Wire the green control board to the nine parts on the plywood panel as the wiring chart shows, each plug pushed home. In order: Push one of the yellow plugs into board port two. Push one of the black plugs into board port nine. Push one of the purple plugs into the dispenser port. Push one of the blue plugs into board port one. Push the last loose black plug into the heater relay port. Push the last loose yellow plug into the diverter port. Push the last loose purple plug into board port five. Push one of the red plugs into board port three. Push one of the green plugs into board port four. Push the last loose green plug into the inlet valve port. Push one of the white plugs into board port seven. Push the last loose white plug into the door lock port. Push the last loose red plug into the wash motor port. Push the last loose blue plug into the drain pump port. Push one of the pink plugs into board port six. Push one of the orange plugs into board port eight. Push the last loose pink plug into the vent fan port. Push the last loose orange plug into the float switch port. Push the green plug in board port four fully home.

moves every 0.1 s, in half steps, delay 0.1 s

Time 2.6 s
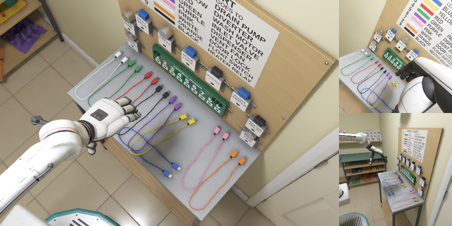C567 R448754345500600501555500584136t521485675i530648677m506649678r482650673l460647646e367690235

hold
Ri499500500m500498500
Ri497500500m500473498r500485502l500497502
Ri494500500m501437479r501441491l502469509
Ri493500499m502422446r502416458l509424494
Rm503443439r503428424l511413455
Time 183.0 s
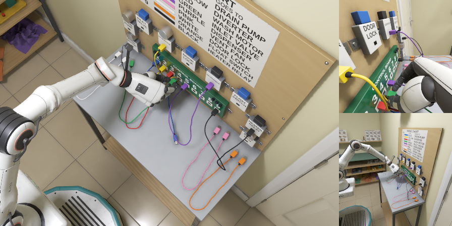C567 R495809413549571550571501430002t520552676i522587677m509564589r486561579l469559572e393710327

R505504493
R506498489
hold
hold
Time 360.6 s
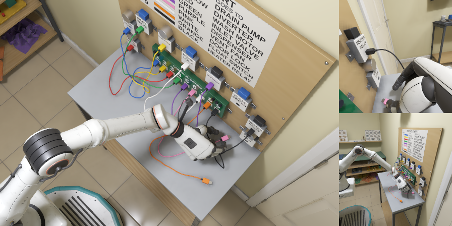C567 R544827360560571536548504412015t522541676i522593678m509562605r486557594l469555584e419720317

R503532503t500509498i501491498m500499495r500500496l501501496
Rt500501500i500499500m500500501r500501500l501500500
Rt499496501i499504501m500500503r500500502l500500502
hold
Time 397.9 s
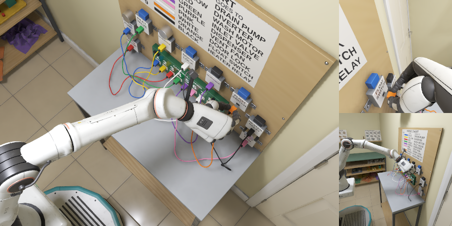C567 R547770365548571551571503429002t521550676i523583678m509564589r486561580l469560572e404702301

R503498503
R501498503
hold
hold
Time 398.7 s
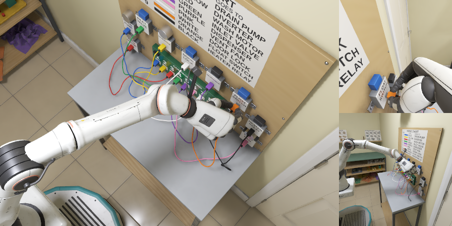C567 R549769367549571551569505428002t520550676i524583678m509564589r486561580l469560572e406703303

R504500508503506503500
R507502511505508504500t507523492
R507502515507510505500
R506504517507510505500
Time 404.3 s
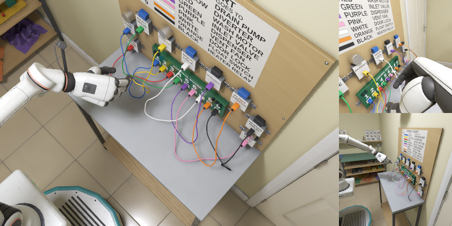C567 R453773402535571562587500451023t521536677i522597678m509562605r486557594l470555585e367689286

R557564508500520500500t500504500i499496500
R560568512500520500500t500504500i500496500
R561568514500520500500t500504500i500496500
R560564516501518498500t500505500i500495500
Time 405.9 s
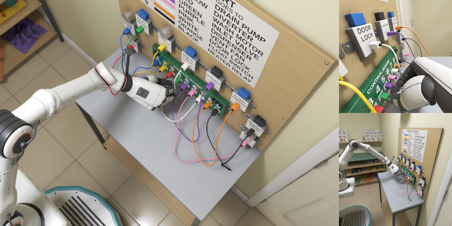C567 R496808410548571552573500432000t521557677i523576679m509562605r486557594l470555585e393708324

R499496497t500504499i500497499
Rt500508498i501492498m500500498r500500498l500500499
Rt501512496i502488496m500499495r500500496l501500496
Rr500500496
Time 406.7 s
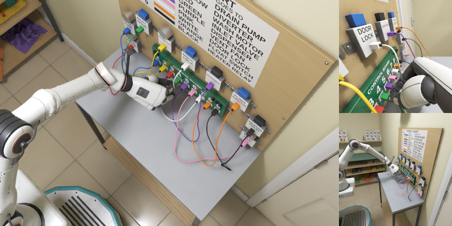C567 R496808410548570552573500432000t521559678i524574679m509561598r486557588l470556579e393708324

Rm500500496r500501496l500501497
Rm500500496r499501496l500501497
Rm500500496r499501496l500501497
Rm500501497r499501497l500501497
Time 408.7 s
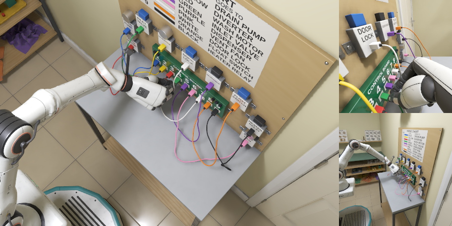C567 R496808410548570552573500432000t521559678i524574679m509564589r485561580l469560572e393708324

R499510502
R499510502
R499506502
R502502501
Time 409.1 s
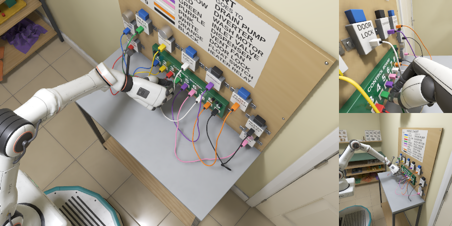C567 R496810411548570552573500432000t521559678i524574679m509564589r485561580l469560572e394709325

R504500501
R504498501
R506498502
R506498502t501510497i502490497
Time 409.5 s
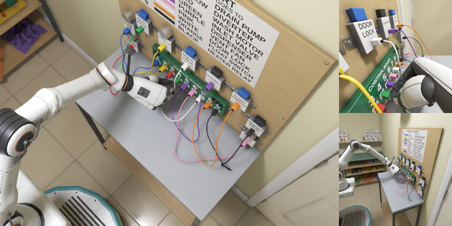C567 R497810412548570552573500432000t521559678i524575679m509564589r485561580l469560572e394710326

R504500501m500500502r500499501l501499501
Ri501490497r500499502l501499502
R502498501500500500500m500499503
Rr500500502l501499502
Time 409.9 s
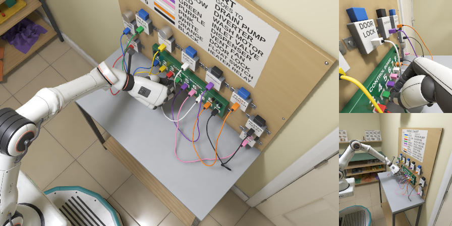C567 R498810412548570552573500432000t521558678i523574679m509564591r485560581l469559573e394710326

hold
Rm500500501
R502500501
R503500503
R505502504
R505502504
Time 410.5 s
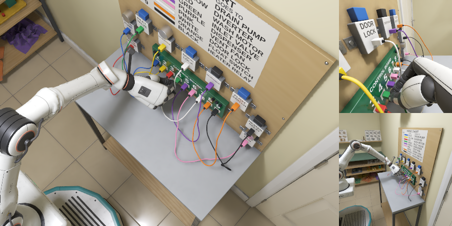C567 R498810412548571552573500431000t521558678i523574679m509563593r486560583l469558575e395710327

R506502507
hold
R508502507
hold
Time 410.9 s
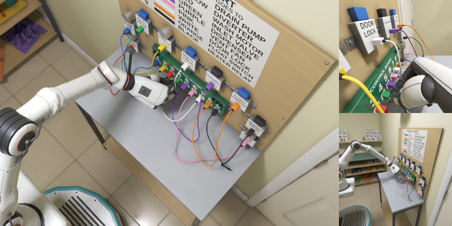C567 R498810412548571551573500431000t521558678i523574679m509563593r486560583l469558575e395711327

hold
R503500503
R498498499
R494498493
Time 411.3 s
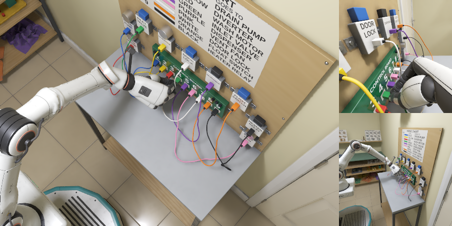C567 R498810412548571552573500431000t521558678i523574679m509563593r486560583l469558575e395710327

R487496489
R482490485m500500499r500500499
R481486482t501511497i502490497l500501499
R488490487i502489496m500501498r500501498l500501498
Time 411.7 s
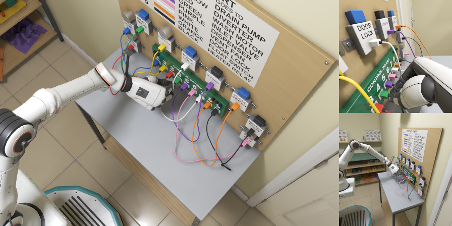C567 R495809410549570552573500432000t521558678i523574679m509563592r486560582l469558575e393709325

Rt501512496m500501498r500501498
Rm500501498r500501498
R499500497m500500498
hold
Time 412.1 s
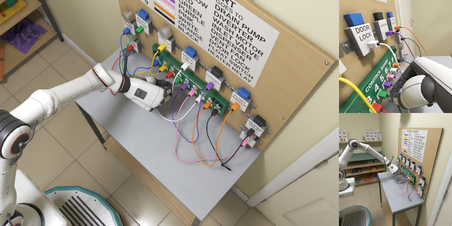C567 R494809409548571552573500432000t521559677i524575679m509564590r486561580l469559573e392707324

Ri502489497m500500499r500500499
Rl500501499
hold
hold
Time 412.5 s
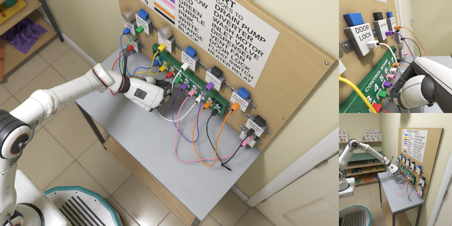C567 R494809409548571552573500432000t521559677i524575679m509564589r486561580l468560572e392707324

Rt501511497l501500500
hold
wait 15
R483484487t501510497i501490497
R467472479t501499498i500500499m500499505r500499502l501499502
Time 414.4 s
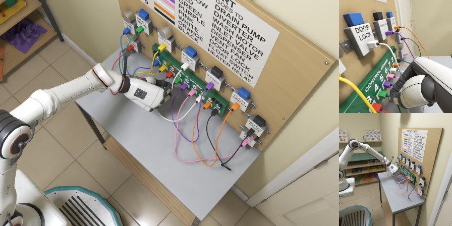C567 R494808409548571552573500432000t521559678i524575679m509564589r486561580l469560572e392707324

R454466481t500482500i498516501m500499508r500498505l501498506
R446466491t501479499i498525500m500497512r500497512l501497511
R437464502t500479499i497524500m500498511r500497511l501497509
R433462509500498500500t500488499i498519498m500500510r500499507
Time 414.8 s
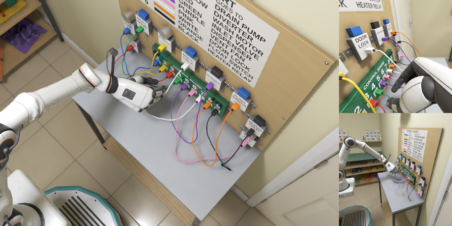C567 R481800406549570552573500432018t522539677i522595679m509561601r486557590l470556582e384701317

R434452501500494500500i499506499m500500504r500500503l500500502
R435440484499488502500i500501499m500501501r500500502l500500502
R438432477499484502500i500498500
R440428478499482502500
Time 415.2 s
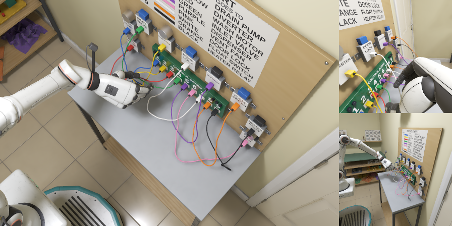C567 R467788405545570556578500437027t521533676i521601678m509562605r486557594l470556585e375694305

R438426483499480502500i500499500
R438430488499478502500
R450442490500482500500
R464458493500486500500
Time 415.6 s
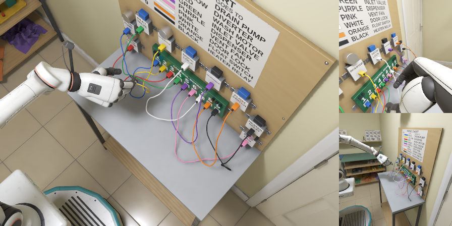C567 R454774402536570561586500449027t521533676i521600678m509562605r486557594l470556585e368689289

R482476497
R494492498
hold
hold
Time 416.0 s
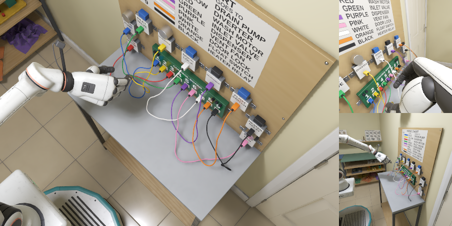C567 R451771402534571562588500452027t521533676i521600678m509562605r486557594l470556585e367689285

hold
hold
hold
hold
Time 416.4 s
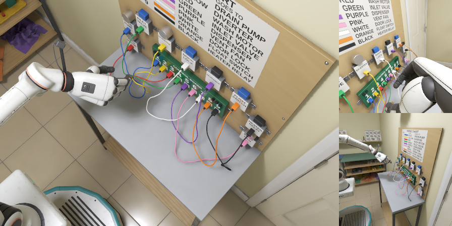C567 R451771402534571562588500452027t521533676i521600678m509562605r486557594l470556585e367689285

hold
hold
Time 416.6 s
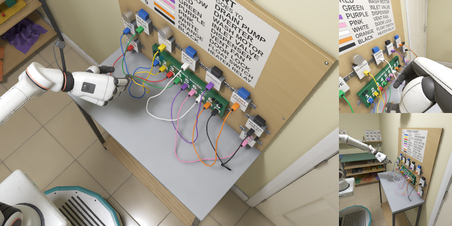C567 R451771402534571562588500452027t521533676i521600678m509562605r486557594l470556585e367689285

hold
hold
hold
hold
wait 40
done
